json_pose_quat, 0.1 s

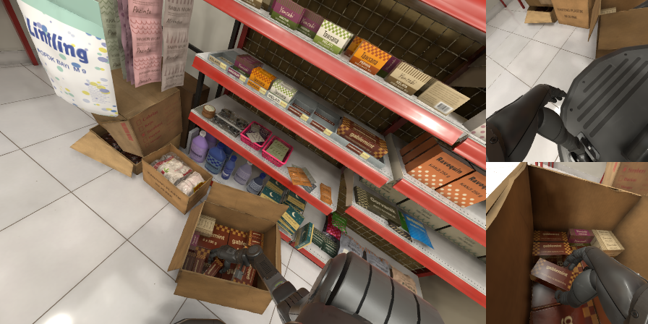R 282 -348 134, -9 33 -94, 99 13 -5, 52, tips 15 13 124, 24 80 125, 6 80 126, -10 40 66, -22 39 59. L 170 131 304, -35 -13 -93, -91 28 31, 96, tips 15 12 123, 21 -106 124, 4 -106 125, -13 -107 122, -28 -104 102. Base. Head -48 29. Camera 285 -68 1050, 30 -65 -69, -66 -67 34
{"right": {"position": [0.282, -0.348, 0.134], "rotation": [0.148, -0.654, -0.736, -0.095], "gripper": 0.052, "thumb": [0.015, 0.013, 0.124], "index": [0.024, 0.080, 0.125], "middle": [0.006, 0.080, 0.126], "ring": [-0.010, 0.040, 0.066], "little": [-0.022, 0.039, 0.059]}, "left": {"position": [0.170, 0.131, 0.304], "rotation": [0.183, 0.595, -0.780, -0.057], "gripper": 0.096, "thumb": [0.015, 0.012, 0.123], "index": [0.021, -0.106, 0.124], "middle": [0.004, -0.106, 0.125], "ring": [-0.013, -0.107, 0.122], "little": [-0.028, -0.104, 0.102]}, "base": [0.000, 0.000, 0.000], "head": [-0.839, 0.498]}

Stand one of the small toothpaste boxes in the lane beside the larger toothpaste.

{"right": {"position": [0.282, -0.348, 0.129], "rotation": [0.147, -0.654, -0.736, -0.094], "little": [-0.022, 0.040, 0.059]}, "left": {"position": [0.170, 0.131, 0.305]}}
